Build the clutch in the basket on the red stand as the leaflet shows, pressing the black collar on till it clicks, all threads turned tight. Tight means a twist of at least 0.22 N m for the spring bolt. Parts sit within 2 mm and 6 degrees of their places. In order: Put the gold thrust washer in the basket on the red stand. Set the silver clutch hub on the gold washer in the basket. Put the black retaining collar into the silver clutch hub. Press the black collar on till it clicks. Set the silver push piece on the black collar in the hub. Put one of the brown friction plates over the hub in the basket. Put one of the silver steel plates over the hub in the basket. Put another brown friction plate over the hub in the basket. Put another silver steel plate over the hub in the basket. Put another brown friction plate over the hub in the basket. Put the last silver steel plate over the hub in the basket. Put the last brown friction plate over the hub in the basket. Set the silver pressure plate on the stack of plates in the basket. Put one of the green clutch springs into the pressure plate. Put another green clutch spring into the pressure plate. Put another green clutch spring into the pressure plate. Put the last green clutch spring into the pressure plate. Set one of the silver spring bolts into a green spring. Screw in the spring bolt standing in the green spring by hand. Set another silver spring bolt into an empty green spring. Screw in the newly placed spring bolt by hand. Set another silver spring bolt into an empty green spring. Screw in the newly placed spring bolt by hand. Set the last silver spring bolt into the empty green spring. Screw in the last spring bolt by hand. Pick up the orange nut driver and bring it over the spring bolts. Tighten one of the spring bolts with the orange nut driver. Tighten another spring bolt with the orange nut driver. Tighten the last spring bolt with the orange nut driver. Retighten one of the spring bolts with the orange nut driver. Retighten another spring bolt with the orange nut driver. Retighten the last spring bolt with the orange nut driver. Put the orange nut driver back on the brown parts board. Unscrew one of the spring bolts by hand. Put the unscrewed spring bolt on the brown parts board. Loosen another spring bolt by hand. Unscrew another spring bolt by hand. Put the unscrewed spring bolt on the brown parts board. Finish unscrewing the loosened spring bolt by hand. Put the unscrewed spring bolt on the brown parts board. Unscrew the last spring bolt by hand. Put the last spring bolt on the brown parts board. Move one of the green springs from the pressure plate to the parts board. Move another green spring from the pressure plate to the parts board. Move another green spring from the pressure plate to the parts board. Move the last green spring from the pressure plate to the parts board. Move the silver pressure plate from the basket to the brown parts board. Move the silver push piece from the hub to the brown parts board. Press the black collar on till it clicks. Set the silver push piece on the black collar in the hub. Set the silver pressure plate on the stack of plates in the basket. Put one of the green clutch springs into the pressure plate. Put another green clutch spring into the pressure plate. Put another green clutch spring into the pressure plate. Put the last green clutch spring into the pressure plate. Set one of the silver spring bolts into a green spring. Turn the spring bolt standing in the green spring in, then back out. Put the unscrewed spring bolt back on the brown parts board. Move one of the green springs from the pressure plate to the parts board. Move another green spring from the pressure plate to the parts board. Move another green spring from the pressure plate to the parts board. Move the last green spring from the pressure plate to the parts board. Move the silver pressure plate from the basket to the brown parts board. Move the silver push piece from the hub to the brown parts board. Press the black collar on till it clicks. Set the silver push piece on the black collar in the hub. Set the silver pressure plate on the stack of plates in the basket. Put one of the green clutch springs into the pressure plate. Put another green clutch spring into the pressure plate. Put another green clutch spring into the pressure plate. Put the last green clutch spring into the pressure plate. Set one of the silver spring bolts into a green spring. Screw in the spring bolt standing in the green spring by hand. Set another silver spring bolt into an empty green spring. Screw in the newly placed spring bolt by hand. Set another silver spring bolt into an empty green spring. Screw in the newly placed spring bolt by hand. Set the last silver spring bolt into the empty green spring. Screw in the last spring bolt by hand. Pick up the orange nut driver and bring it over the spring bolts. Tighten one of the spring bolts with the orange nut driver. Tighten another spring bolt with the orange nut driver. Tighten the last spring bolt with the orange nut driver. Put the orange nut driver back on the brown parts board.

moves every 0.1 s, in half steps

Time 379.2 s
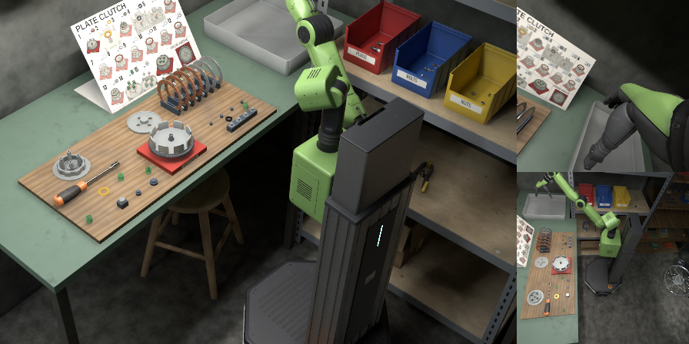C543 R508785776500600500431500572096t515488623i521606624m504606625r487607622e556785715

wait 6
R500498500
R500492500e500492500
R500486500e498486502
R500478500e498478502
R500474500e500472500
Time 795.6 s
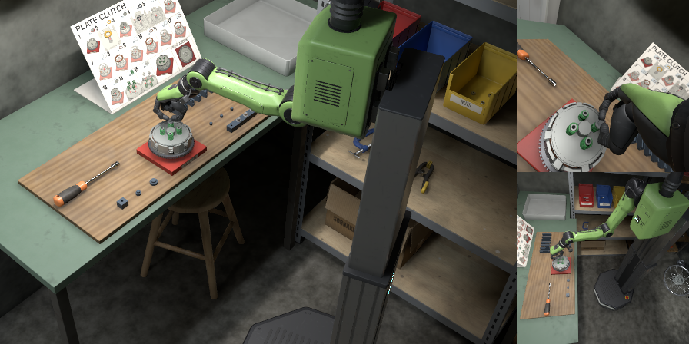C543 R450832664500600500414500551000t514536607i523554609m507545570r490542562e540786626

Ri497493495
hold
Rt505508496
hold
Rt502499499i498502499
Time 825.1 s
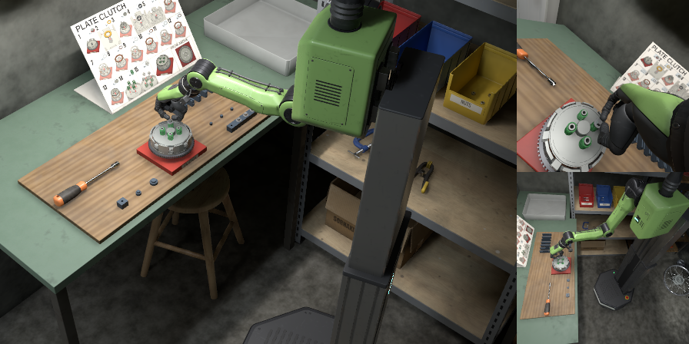C543 R450832665500600500414500551000t514536606i520553609m507545570r490542562e540786626

Rt505498500i498503500
Rt505496500i498506500
Rt503496500i499506500
Rt497498500i503503500
Rt492500500i507499500
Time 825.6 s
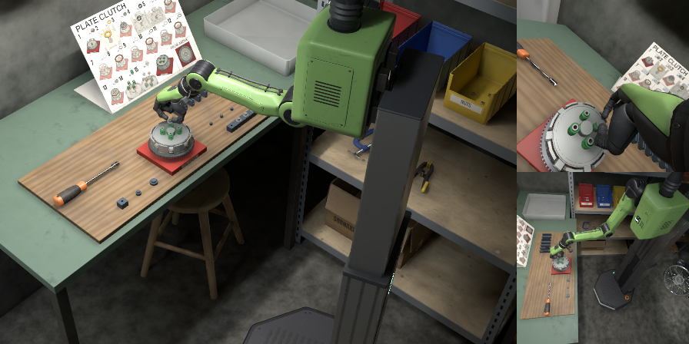C543 R450833664500600500414500551004t516532606i520559609m507545570r490542562e540786626

Rt490502500i508497499
Rt493502500i505496499
Rt499504500i501494499
Rt504507499i496492498
Rt507509498i495491497
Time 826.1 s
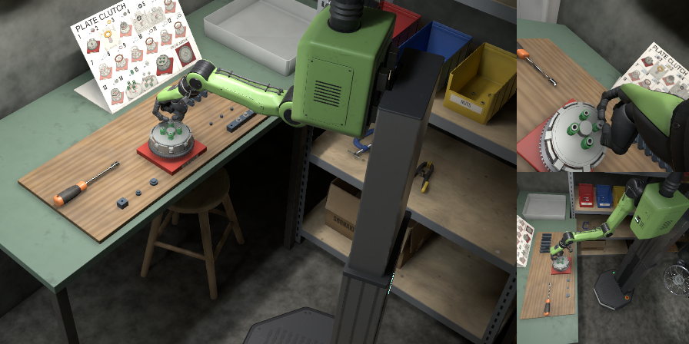C543 R450832664500600500414500551000t510537607i525552608m507545570r490542562e540786626

Rt506505498
hold
Rt507505497
Ri495494495
Rt507506496
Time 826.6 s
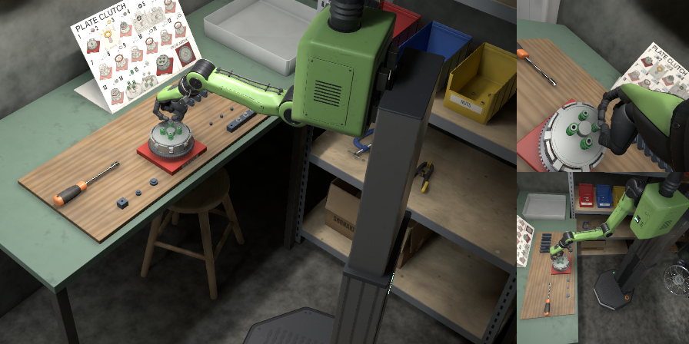C543 R450832664500600500414500551000t513535607i523553609m507545570r490542562e540786626

Rt507507496
Ri498493496
Rt505508496
Ri500493496
Rt502499499i500501499
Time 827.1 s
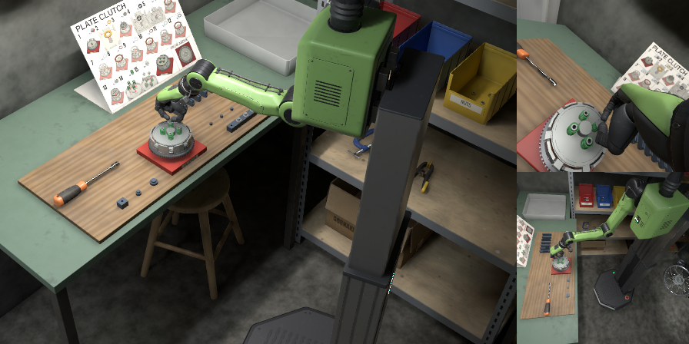C543 R450832664500600500414500551000t517535607i519554609m507545570r490542562e540786626

Rt502498499i499504499
Rt501497499i499505499
Rt498498500i502504500
Rt494500500i506501500
Rt491501500i508497500
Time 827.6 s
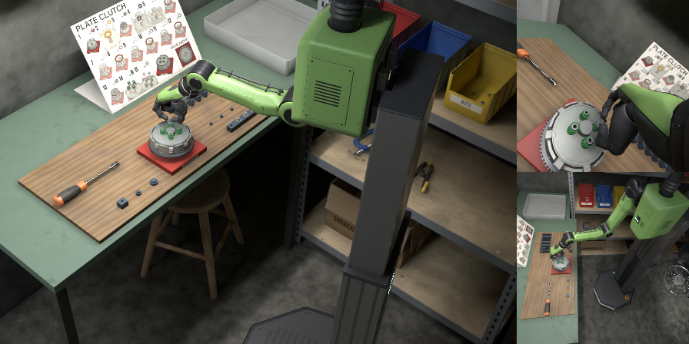C543 R450833664500600500414500551004t515533606i523559608m507545570r490542562e540786626

Rt491502500i506496500
Rt496503500i502495499
Rt502506499i498493498
Rt506509498i495491497
Rt507506498
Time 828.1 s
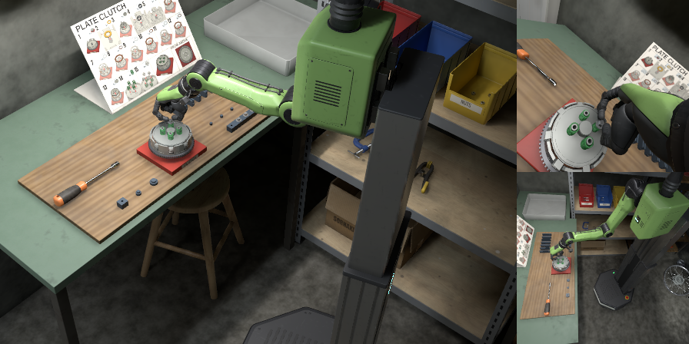C543 R450832664500600500414500551000t510537607i526552608m507545570r490542562e540786626

hold
Ri496494496
Rt506506497
Rt506506496
Rt506507496i497493495
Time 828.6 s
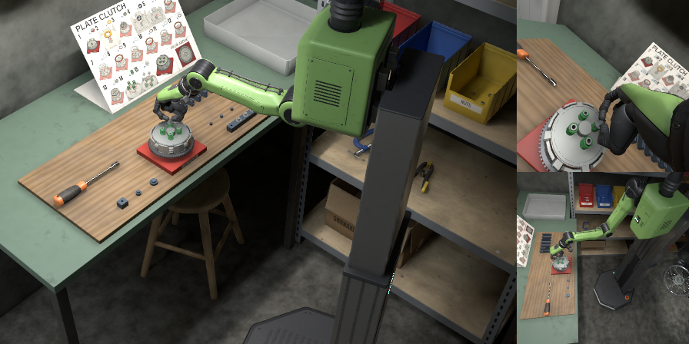C543 R450832664500600500414500551000t514535607i523553609m507545570r490542562e540786626

Rt506507496
hold
Rt505508496i499493496
Rt502500499i498501499
Rt502499499i498503499
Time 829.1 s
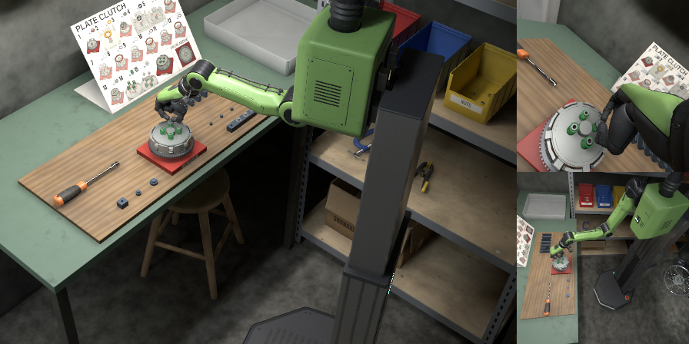C543 R450832664500600500414500551000t518535607i519555609m507545570r490542562e540786626

Rt502497499i499505499
Rt499497500i500504500
Rt495499500i504502500
Rt491501500i507498500
Rt491502500i508497500
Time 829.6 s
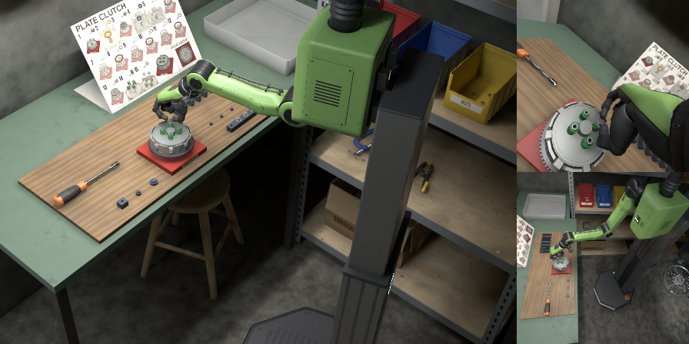C543 R450833664500600500414500551003t512533606i524558608m507545570r490542562e540786626

Rt494502500i504496500
Rt500505500i500494499
Rt505508498i496492497
Rt506509497i495491496
Rt506505498i496493497
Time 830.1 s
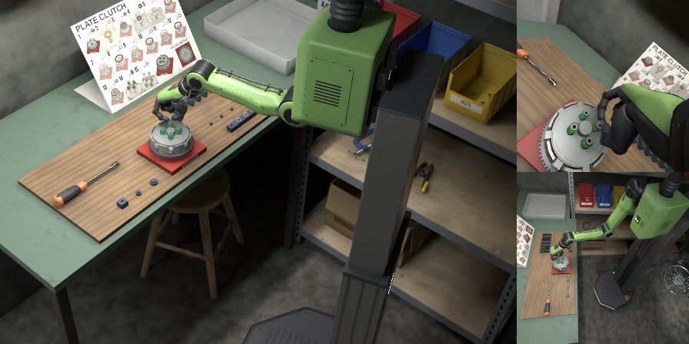C543 R450832664500600500414500551000t510537607i526553609m507545570r490542562e540786626

hold
Rt507505497i496494496
Ri495494495
Rt507506496
Rt507507496
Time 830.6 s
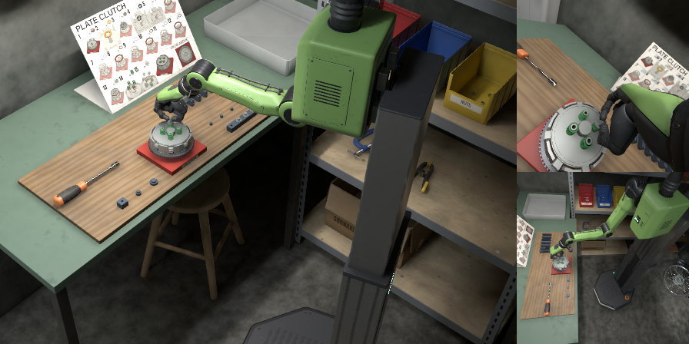C543 R450832664500600500414500551000t515535607i521554609m507545570r490542562e540786626

Ri499493496
Rt505508496
hold
Rt502499499i498502499
Rt502498499i498505499
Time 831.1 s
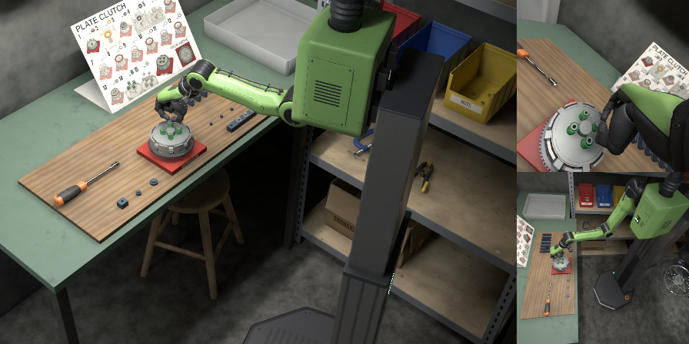C543 R450833664500600500414500551000t518535606i519555609m507545570r490542562e540786626

Rt501497499i499505499
Rt497498500i502503500
Rt493500500i506500500
Rt491501500i509497500
Rt492502500i506496500
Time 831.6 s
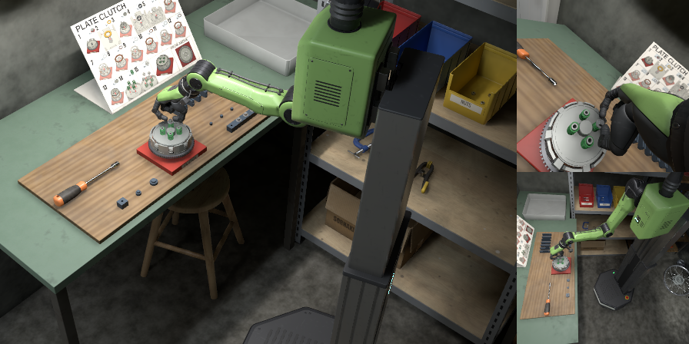C543 R450833664500600500414500551003t511533606i526557608m507545570r490542562e540786626

Rt498503500i502495499
Rt503507499i497492498
R500500500t506509498i495491497
Rt506506499
hold
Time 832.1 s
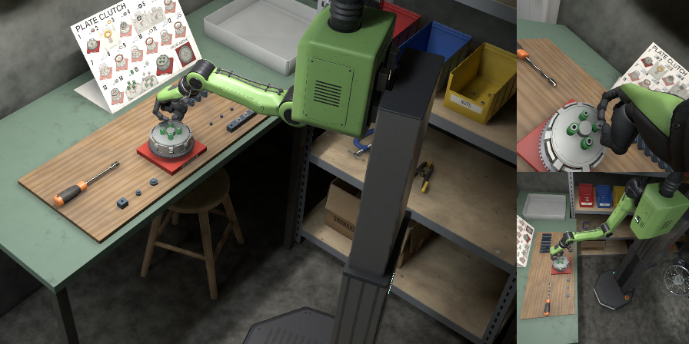C543 R450832664500600500414500551000t510537607i526552609m507545570r490542562e540786626

Rt507505497i496494495
hold
Rt507506497i495494495
Rt508506496
hold
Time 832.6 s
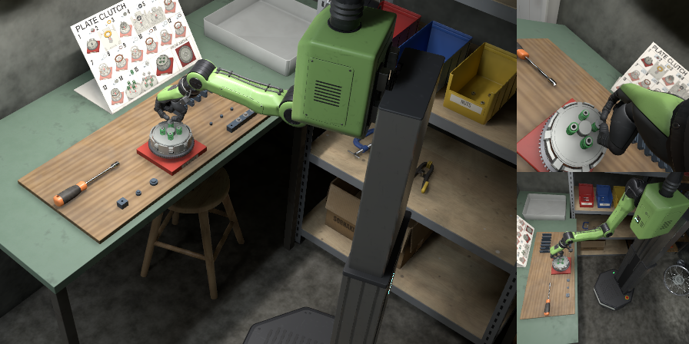C543 R450832664500600500414500551000t516535607i520554609m507545570r490542562e540786626

Ri500493496
Rt504508496
Rt502499500i499500500
Rt502498499i499503499
Rt501497499i499505499
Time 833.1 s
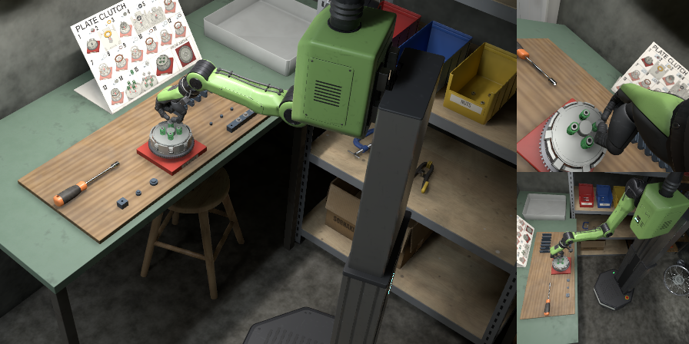C543 R450833664500600500414500551001t519534606i519556608m507545570r490542562e540786626

Rt498498500i501504500
Rt495499500i505501500
Rt491501500i508498500
Rt491502500i507497500
Rt495503500i503496499
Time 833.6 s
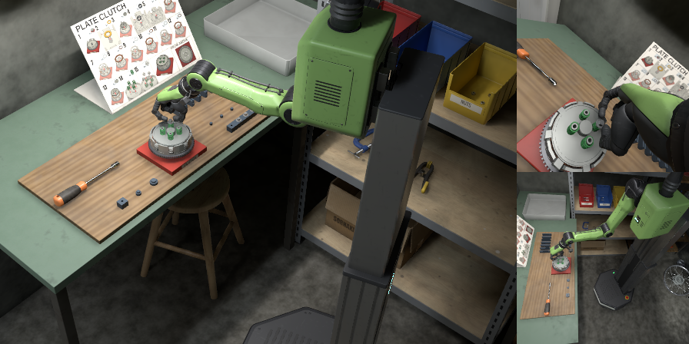C543 R450833664500600500414500551002t509534606i527556608m507545570r490542562e540786626

Rt501505499i499494498
Rt505508498i495491497
Rt506508498i495491497
Rt506505499i496493497
Rt507506498
hold
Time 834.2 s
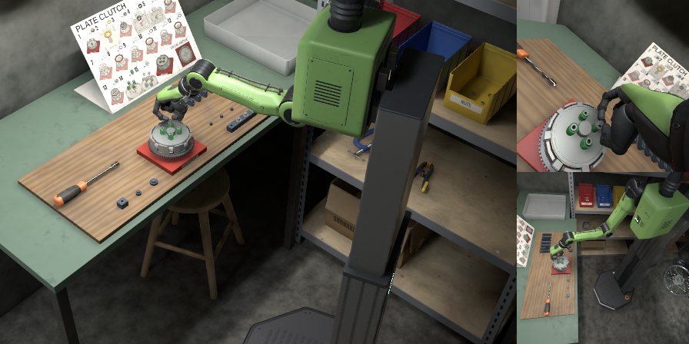C543 R450832664500600500414500551000t511537607i525552609m507545570r490542562e540786626

Rt507506497
Rt508506496i496494495
Ri495494495
Rt508506496
Rt507507496
